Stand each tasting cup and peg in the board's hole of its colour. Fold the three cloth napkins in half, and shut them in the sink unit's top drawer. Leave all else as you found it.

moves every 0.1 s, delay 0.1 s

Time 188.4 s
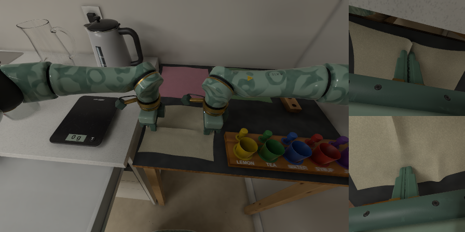C550 R530611324500600500509500600000e596540300 L482611329500600500509500600002e416542303 E500550

hold
R500503499
R500503499500500500516 L500503499500500500516
hold
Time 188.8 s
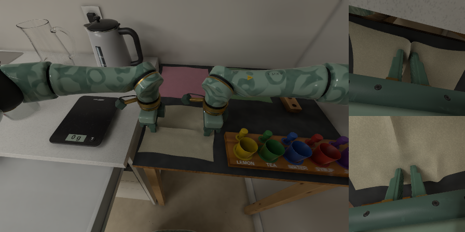C550 R530611325500600500509500600027e596540300 L483611329500600500509500600027e416542303 E500550

hold
hold
R500503498500500500520 L499503498500500500521
hold
hold
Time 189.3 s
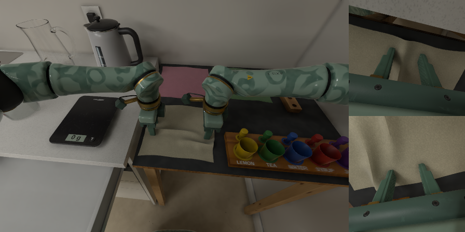C550 R530611325500600500509500600049e596540300 L482611329500600501509499600050e416542303 E500550

hold
R501503498500500499521 L500503498499500500520
hold
R500503497
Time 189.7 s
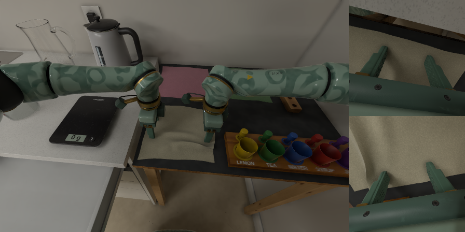C550 R530611325500600500509500600069e596539300 L483611329500600500509500600069e416542303 E500550

hold
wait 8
R500500497 L500500497
R500497496 L500497496
R500497492500500500500 L499496496
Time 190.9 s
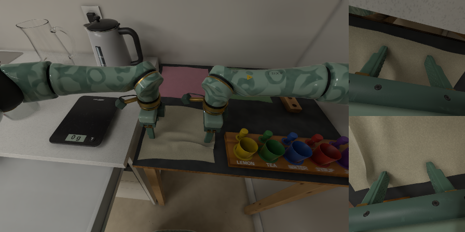C550 R530611324500600500509500600069e596539300 L483611329500600500509500600070e416542303 E500550

R499498488499500501500 L499497497500500499500
R499500491 L500500498
R499502497 L500503499
hold
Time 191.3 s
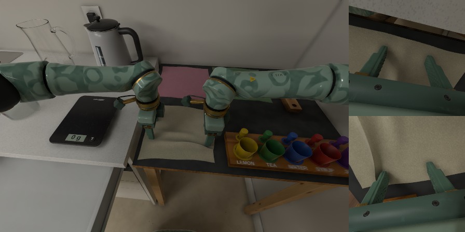C550 R530610321499600499509501600070e597539300 L482611327501600500509500600070e415542303 E500550

hold
hold
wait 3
L501500500
hold
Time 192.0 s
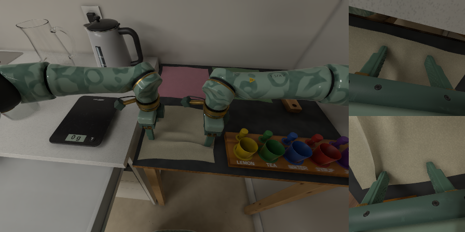C550 R530611321500600499509501600070e597540300 L482611327500600500509500600070e415542302 E500550

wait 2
R500501499
R500502499 L500502500
R500503500 L500503500
R500503500 L500504500
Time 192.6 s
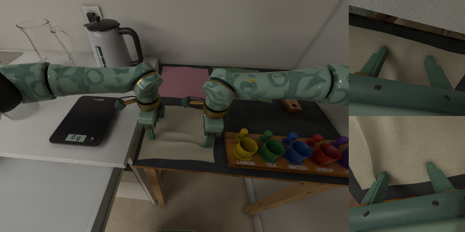C550 R530611321499600499509501600069e597540300 L483611328500600500509500600070e415542303 E500550

hold
R500503500
L500503500
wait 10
R500503499499500500500
hold
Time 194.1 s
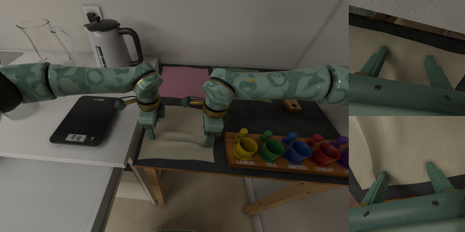C550 R530611321499600498509502600069e596540300 L483611328500600500509500600070e416542303 E500550

hold
hold
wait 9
R501503499499499500490 L500502500500500500490
R501503499499499500490 L500503500500500500490
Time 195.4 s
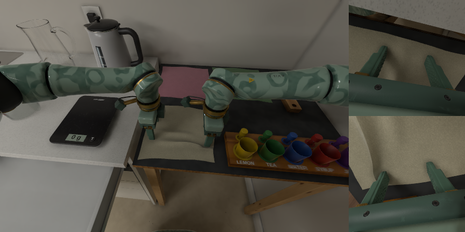C550 R530611321499600498509502600070e596540300 L483611328500600500509500600070e416542303 E500550

R500503499
hold
R500503499499500500492 L500503499500500500492
hold
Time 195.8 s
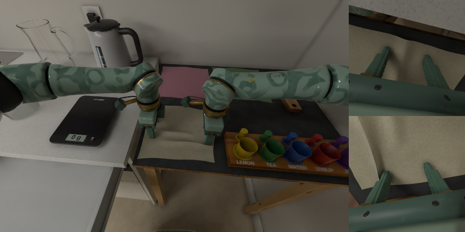C550 R530611321499600498509502600060e596540300 L483611328500600500509500600060e416542303 E500550

L500503500
hold
R500503499499500500490 L500503500500500500490
hold
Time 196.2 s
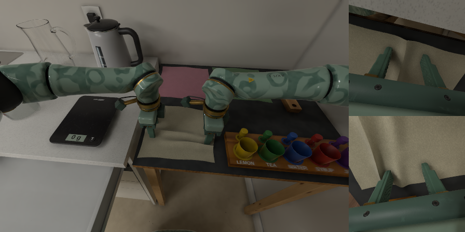C550 R530611321499600498509502600053e596540300 L483611328500600500509500600053e416542303 E500550

hold
hold
R500504498499500500490 L500503500500500499490
hold
R500503498
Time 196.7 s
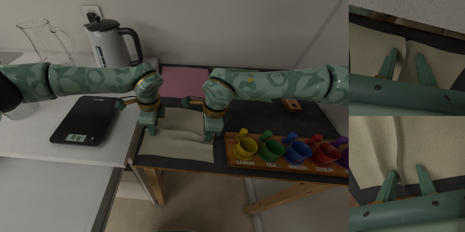C550 R530611321500600498509502600035e596540300 L483611328500600500509500600035e415542303 E500550

hold
R500503499499500500490 L500503500500500500490
R500503499499500500490 L500503500500500500490
hold
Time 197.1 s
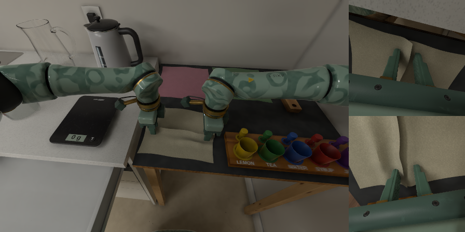C550 R530611321500600498509502600025e596540300 L483611328500600500509500600026e415542303 E500550

hold
R501503499499500500492 L499503499500500500492
hold
hold
hold
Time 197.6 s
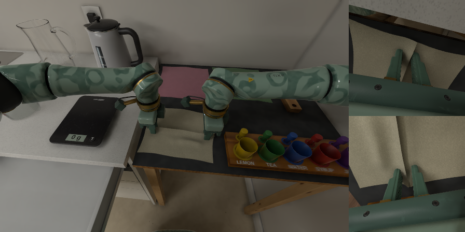C550 R530611321499600498509502600019e596540300 L483611328500600500509500600018e415542303 E500550

R500504499500500500491 L500503500500500500491
hold
R501503499
R501503499499500500497
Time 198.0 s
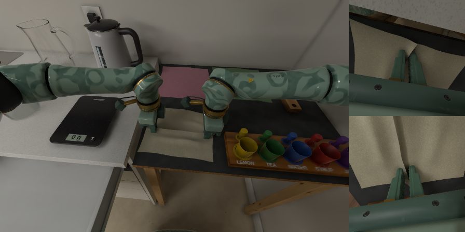C550 R530611321499600498509502600010e596540300 L483611328500600500509500600009e415542303 E500550

R500503499499500500495 L499504501500500500495
L499503501
R501504500
hold
R501503500
hold
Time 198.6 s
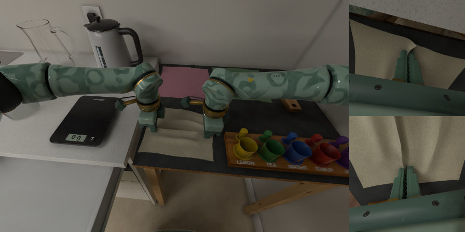C550 R530611321499600498509502600003e596540300 L483611328500600500509500600002e416542303 E500550

hold
hold
hold
R501504500
L500504501
R501503500
hold
L499503501
hold
R501504500
hold
R501503500
hold
hold
hold
hold
R501504500
hold
R501503500
L500504501
hold
R501504500
L499503501
hold
R501503500
hold
hold
hold
hold
hold
R501504500
hold
R501503500
L500504501
hold
R501504500
L499503501
hold
R501503500
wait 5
R501504500
hold
hold
hold
R501500500 L500500501
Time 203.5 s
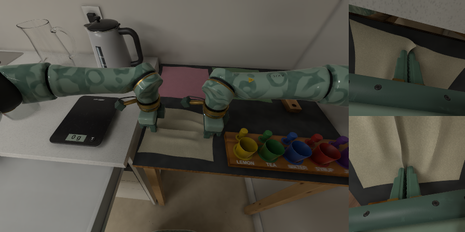C550 R530611321499600498509502600003e596540300 L483611328500600500509500600002e415542303 E500550

R501496500501500499500 L499496501
R501490501 L499490501
R500485500501500499500 L500485499
R500483499501500500500 L500483499
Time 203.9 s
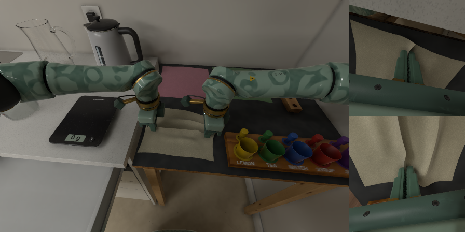C550 R530609321500600498509502600003e596538299 L482609327500600500509500600002e415541302 E500550

R500483500501500500500 L500483499
R500483500 L500483499
R500483500 L500483499
R500484500 L500483499
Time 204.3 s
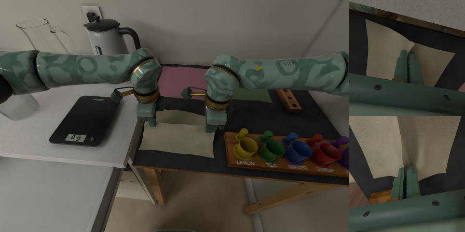C550 R530601321500600500509500600003e597534299 L483602327500600500509500600002e414537303 E500550

R500483499 L500484498
R500483500 L500483499
R500483500 L500483499
R500484500 L500483499
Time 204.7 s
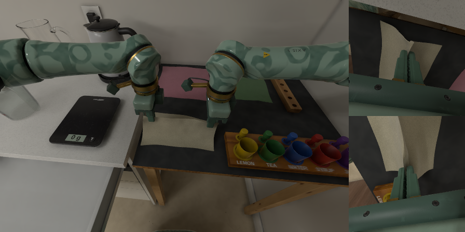C550 R530594321500600500509500600003e597530299 L483594327500600500509500600002e414532302 E500550

R500484500 L500483498
R500483500 L500483498
R500483500 L499483499
R500484500 L499483499
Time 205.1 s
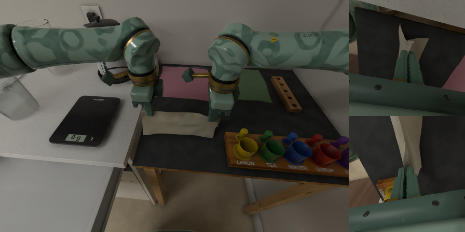C550 R530587321500600500509500600003e597525298 L483587327500600500509500600002e414528302 E500550

R500483499 L500483499
R500483499 L500484498
R500483500 L500483498
R500484500 L500484499
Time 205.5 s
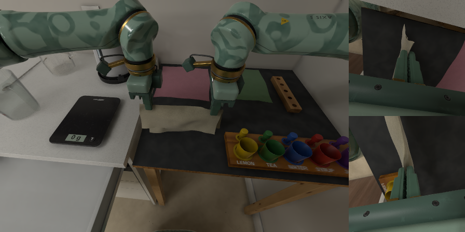C550 R530579321500600500509500600003e597521298 L482579326500600500509500600002e414524301 E500550

R500486500 L500486499
R500490500 L500489499
R500493500 L500492499
R500496499
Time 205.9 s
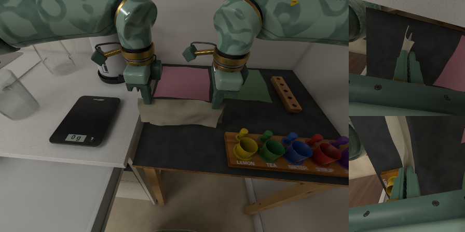C550 R530573321500600500508500600003e597518297 L482573326500600500509500600002e414520301 E500550

hold
hold
R500500500500501500500
hold
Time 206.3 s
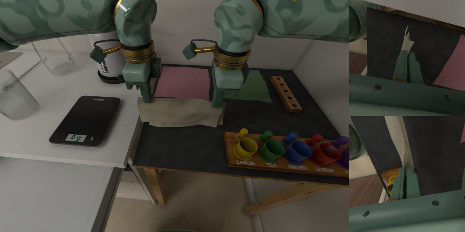C550 R530572321500600500508500600003e597517297 L482572326500600500509500600002e414520301 E500550

hold
hold
hold
hold
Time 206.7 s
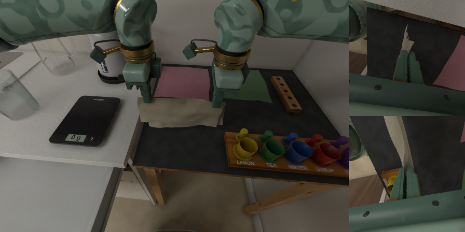C550 R530573321500600500509500600003e597517297 L482573326500600500509500600002e414520301 E500550

hold
hold
hold
hold
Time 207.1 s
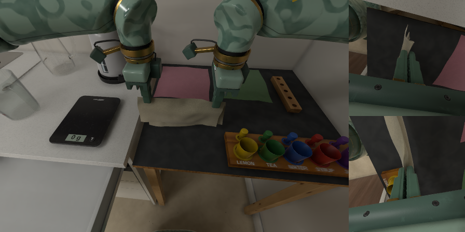C550 R530573321500600500509500600003e597517297 L482573326500600500509500600002e414520301 E500550

hold
hold
hold
hold
R500498499 L500498500
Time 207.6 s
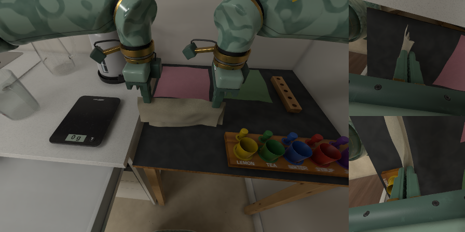C550 R530573321500600500509500600003e597517297 L482573326500600500509500600002e414520301 E500550

R500494499 L500494500
R500489499 L500489499501501501500
R500483499 L500483499
R500480499 L500480499
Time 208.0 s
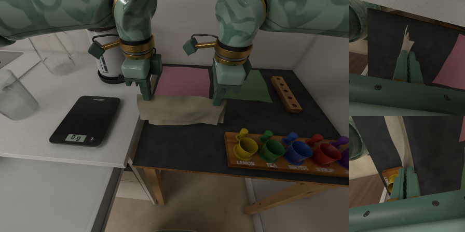C550 R530569321500600500509500600003e597516296 L482569326499600500510500600002e414518300 E500550

R500483500 L500483499
R500488500 L500489499
L500495500
L500498500
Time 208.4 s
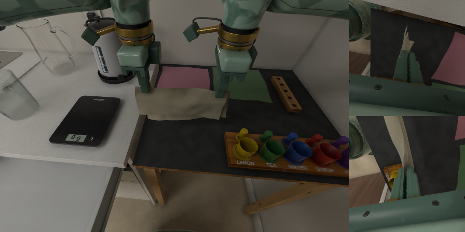C550 R530563321500600500509500600003e596512295 L482563326499600500510500600002e415514299 E500550

hold
hold
hold
B500500503
B499500511
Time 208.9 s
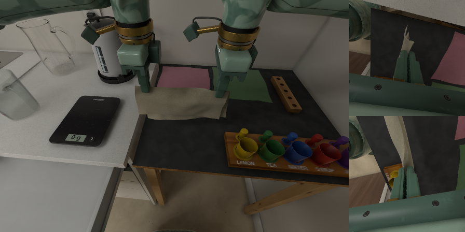C550 R530563321500600500509500600003e596512295 L482563326499600500510500600002e415513299 E500550

B499501522
B499501532
L498499500500500499500 B498501541
R500499500 B497501549
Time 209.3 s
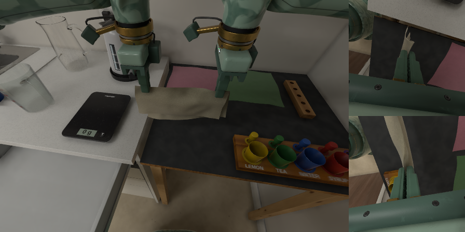C550 R530563321500600500509500600003e598512294 L482563326499600500510500600002e417513301 E500550

B496501557
L500500498 B496502564
B496502569
B496501574
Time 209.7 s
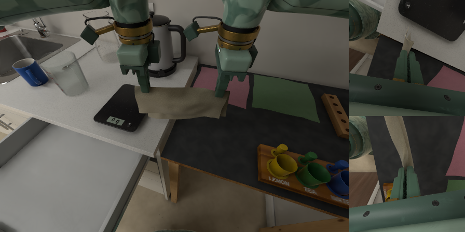C550 R530563322500600500509500600003e599512293 L482563326500600500510500600002e417514302 E500550

B496502577
B496502578
B495502577
B495502576
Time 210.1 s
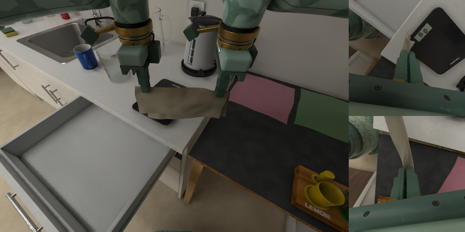C550 R530563321500600500509500600003e599512293 L482563326500600500510500600002e418514302 E500550

B496502573
B496501568
B497501562
B497502556
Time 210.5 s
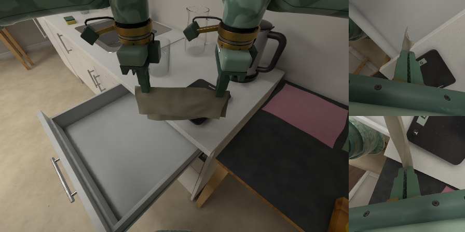C550 R530563321500600500509500600003e596512295 L482563326500600500510500600002e415514299 E500550

B497501548
B498501540
B499501530
B499500520
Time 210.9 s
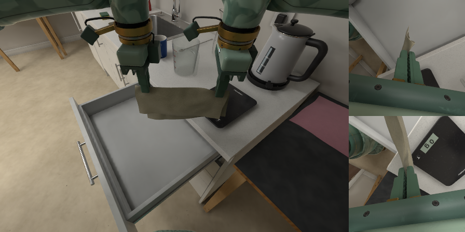C550 R530563322500600500509500600003e597512294 L482563326500600500510500600002e416514300 E500550

B499500510
hold
hold
hold
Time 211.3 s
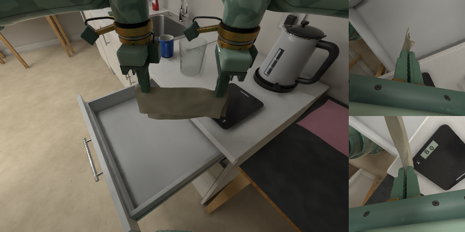C550 R530563322500600500509500600003e596512296 L482563326500600500510500600002e415514299 E500550

hold
hold
hold
hold
hold
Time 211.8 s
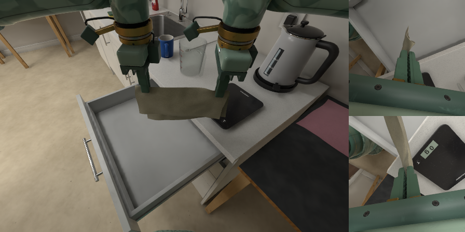C550 R530563321500600500509500600003e596512295 L482563326500600500510500600002e415514299 E500550

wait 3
R499502498501502500500 L500501503501502500500
R498504497502505500500 L499504506501505500500
R497507496503509500500 L499507510502508500500
R496509495503512500500 L500509514503511499500
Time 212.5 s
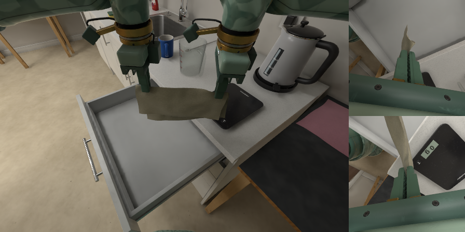C550 R530564321500600501513499599003e596512296 L482564327500600501513499599002e415514299 E500550

R495510495503513500500 L500510516503513499500
R495510495503513499500 L500510516504513499500
R494510494503513499500 L501510515504513499500
R493510494503513499500 L502510514504513499500
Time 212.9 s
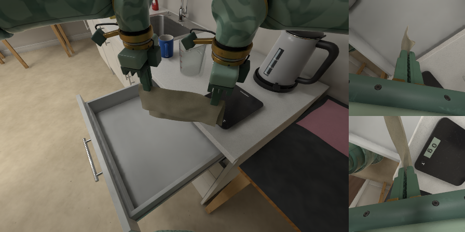C550 R528568319502600506532494595003e595515297 L482568334502600506532494595002e415516300 E500550

R493510495504512499500 L503510514503513499500
R493510496503512499500 L503509515503513498500
R492510496503513499500 L503510514504513498500
R492510496503513498500 L503510514504513498500
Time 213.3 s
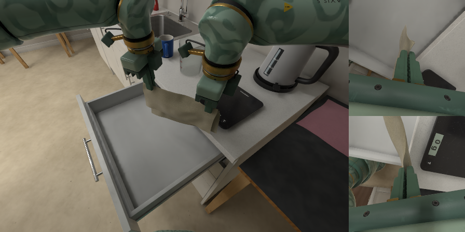C550 R525573317505599510550489586003e592517299 L483573341506599509550489586002e416520301 E500550

R491510495503513498500 L504510513503513498500
R491510496503513498500 L505510513503513498500
R492510496503513498500 L506510512503513497500
R492510497502512498500 L507510511503512497500
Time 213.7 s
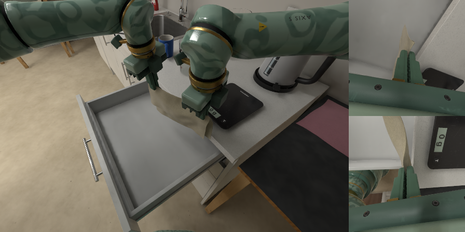C550 R521578315511599512566483574003e586519302 L485578347511599512566484573002e417523302 E500550

R493514498503510497500 L507514510503510497500
R496518500503508497500 L506518510503508497500
R500522502503505496500 L506522508504505496500
R503525503504503495500 L507524506504503495500
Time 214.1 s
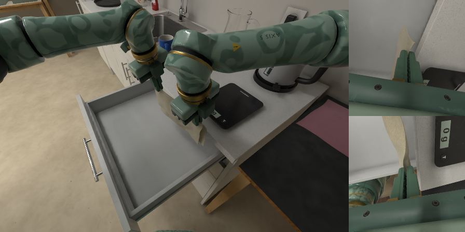C550 R518586315518597514576477560003e578523305 L489586353518597514576477560002e418531304 E500550

R504525503505502495500 L507526505504502495500
R505525503504502496500 L508526505504502495500
R505526503504502496500 L508526505504502495500
R505526503504502495500 L508526505504502495500
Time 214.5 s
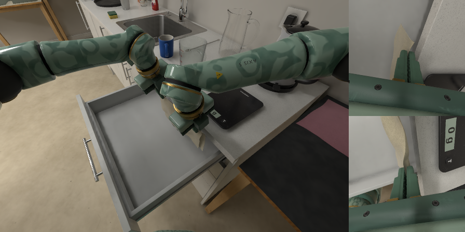C550 R520596316526595519576468556003e575527306 L492596355525595518576469556002e418538304 E500550

R504525502503502495500 L507525504504502495500
R503522502503502496500 L506522504504502495500
R503516501503501497500 L505516503503502496500
R502510501502501498500 L503510501
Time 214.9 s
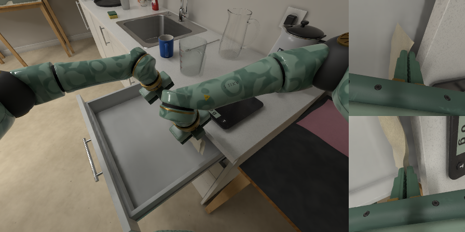C550 R522607318533592522576460552003e571532307 L495607357533592522576460552002e418547303 E500550

R501504500 L502504500501500499500
hold
L500500500
hold
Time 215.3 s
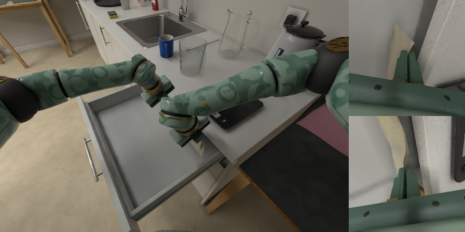C550 R522610318535591523575458550003e569534307 L496610358535591523575458551002e418550302 E500550

hold
hold
hold
R500503499 L500502499
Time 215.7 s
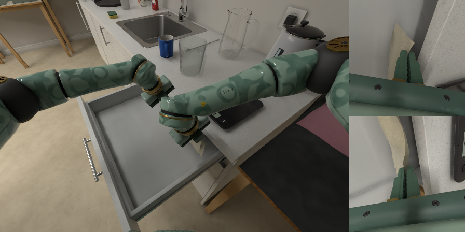C550 R522610318535591523575458551003e570534307 L496610358535591524575458551002e418550302 E500550

R500506499 L499505500500501500500
R499510499 L498510500
R498512499 L498512498
R496513497501500499500 L496513496
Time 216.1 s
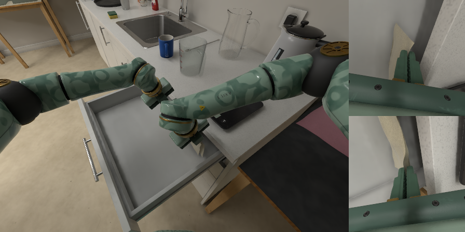C550 R522614318535591523575458551003e569535307 L495614358535591523576458550002e418551302 E500550

R494512496 L494512495501499499500
R493512495 L492511495
R492511494 L491511494501500499500
R492510494501500499500 L492511494
